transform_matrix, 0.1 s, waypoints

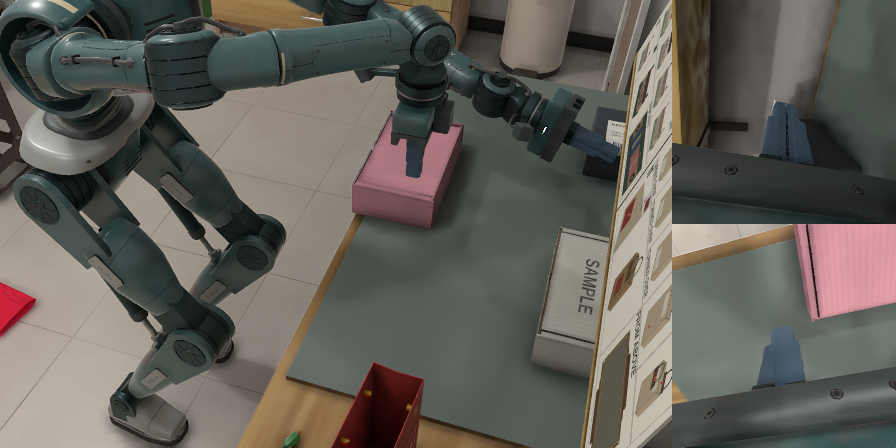R 564 -145 156, 0 0 -100, 0 100 0, 0. L 832 81 90, 96 -17 -22, -21 5 -98, 0. Base. Camera 754 -1030 851, -25 70 -67, 94 33 0
right matrix: -1.000 -0.004 0.000 0.564 -0.004 1.000 0.004 -0.145 0.000 0.004 -1.000 0.156; gripper: 0.000
left matrix: -0.179 -0.211 0.961 0.832 -0.984 0.049 -0.173 0.081 -0.011 -0.976 -0.217 0.090; gripper: 0.000
base: 0.000 0.000 0.000

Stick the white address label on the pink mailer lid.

right matrix: -1.000 -0.002 0.015 0.564 -0.002 1.000 0.003 -0.145 -0.015 0.003 -1.000 0.157
left matrix: -0.183 -0.224 0.957 0.831 -0.983 0.045 -0.177 0.071 -0.003 -0.973 -0.229 0.094
